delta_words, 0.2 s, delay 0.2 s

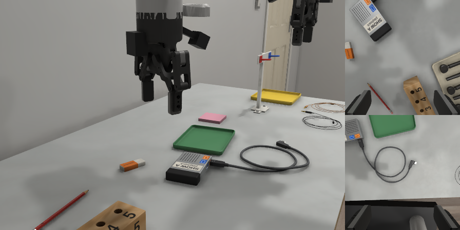R 312 79 856, 0 100 0, 56 0 83, 85. L -20 160 588, 1 100 1, 54 0 -84, 85. Camera 379, 0 30 95, 100 0 0

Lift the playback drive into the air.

R left 11 down 9 near 6 tipaway 1 ccw 1 tipleft 2 close 31 L right 4 down 10 away 11 tipaway 2 ccw 2 tipright 1
